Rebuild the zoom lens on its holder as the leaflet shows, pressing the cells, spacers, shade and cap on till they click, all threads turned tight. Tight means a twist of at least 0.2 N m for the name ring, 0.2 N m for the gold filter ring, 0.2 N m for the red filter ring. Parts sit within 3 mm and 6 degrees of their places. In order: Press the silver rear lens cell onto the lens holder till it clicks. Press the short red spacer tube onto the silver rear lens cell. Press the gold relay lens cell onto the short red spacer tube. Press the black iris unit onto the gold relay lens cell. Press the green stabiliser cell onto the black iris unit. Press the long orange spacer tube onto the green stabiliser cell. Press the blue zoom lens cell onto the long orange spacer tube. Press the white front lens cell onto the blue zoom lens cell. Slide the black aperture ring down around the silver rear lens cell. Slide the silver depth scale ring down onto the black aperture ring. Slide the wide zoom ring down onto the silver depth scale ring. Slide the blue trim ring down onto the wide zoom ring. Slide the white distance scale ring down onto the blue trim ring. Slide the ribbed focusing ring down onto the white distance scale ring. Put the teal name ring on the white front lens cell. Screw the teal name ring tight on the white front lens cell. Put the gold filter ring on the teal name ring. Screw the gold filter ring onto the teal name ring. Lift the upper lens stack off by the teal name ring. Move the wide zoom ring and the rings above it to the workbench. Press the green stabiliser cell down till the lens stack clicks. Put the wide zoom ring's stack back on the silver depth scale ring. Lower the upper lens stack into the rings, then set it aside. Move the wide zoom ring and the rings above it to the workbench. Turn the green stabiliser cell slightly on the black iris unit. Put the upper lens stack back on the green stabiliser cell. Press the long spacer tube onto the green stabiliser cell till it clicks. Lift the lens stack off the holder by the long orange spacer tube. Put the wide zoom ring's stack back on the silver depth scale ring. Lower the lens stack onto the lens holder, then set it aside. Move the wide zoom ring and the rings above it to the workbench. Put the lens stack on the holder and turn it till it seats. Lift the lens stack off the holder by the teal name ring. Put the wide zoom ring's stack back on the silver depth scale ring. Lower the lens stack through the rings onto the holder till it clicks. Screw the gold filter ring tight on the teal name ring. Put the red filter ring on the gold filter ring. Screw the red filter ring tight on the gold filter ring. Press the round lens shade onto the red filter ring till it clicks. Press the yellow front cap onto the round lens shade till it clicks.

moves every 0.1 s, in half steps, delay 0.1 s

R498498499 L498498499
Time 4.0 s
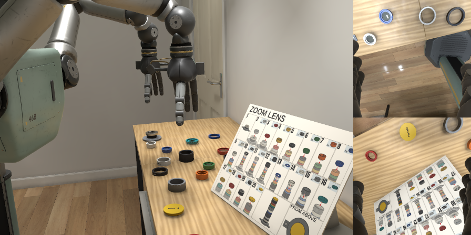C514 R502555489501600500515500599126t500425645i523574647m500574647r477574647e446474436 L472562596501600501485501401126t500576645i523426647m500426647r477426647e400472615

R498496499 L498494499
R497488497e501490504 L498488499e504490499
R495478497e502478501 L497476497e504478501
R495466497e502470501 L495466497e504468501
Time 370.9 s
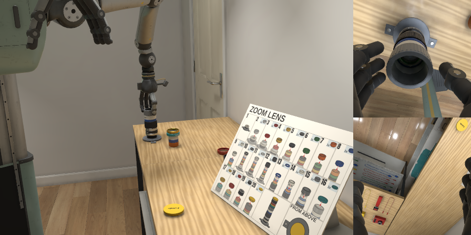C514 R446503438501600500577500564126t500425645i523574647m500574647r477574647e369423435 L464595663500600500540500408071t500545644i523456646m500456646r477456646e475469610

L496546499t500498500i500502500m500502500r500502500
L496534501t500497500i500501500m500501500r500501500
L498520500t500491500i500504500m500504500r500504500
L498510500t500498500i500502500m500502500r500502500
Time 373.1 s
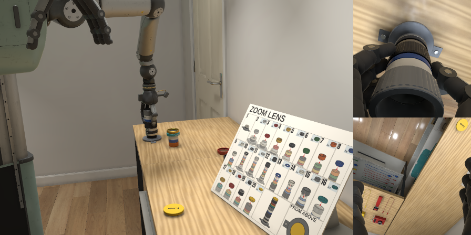C514 R446503438501600500577500564126t500425645i523574647m500574647r477574647e369423435 L464606663500600500540500408052t500532644i523471646m500462647r477469646e475478612

L498482500
L498476500
L496472501
L496470499
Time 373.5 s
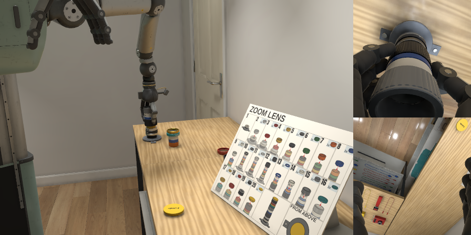C514 R446503438501600500577500564126t500425645i523574647m500574647r477574647e369423435 L464603663500600500540500408052t500532644i523471646m500462647r477469646e475475612

L498470500
L498470500
L496470501
L496472501
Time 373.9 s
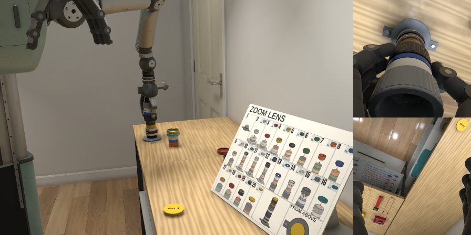C514 R446503438501600500577500564126t500425645i523574647m500574647r477574647e369423435 L464598663500600500540500408052t500532644i523471646m500462647r477469646e475471611

L498476499
L498482499
L498486500
hold
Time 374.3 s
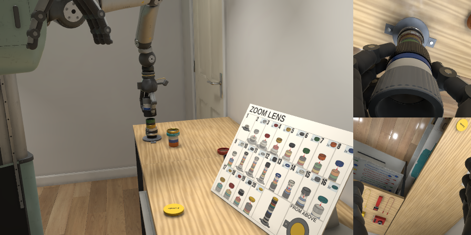C514 R446503438501600500577500564126t500425645i523574647m500574647r477574647e369423435 L464592663500600500540500408052t500532644i523471646m500462647r477469646e476467610

hold
hold
hold
hold
L517496502
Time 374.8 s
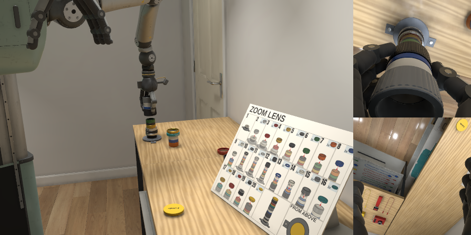C514 R446503438501600500577500564126t500425645i523574647m500574647r477574647e369423435 L464591663500600500540500408052t500532644i523471646m500462647r477469646e476467609

L540496505
L557496505
L565496505
L571496506
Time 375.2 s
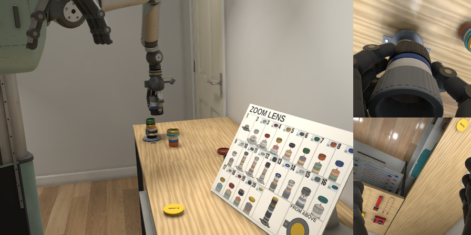C514 R446503438501600500577500564126t500425645i523574647m500574647r477574647e369423435 L474591664500600500540500408052t500532644i523471646m500462647r477469646e476466609

L570496508
L568498509
L567502507
L561516506
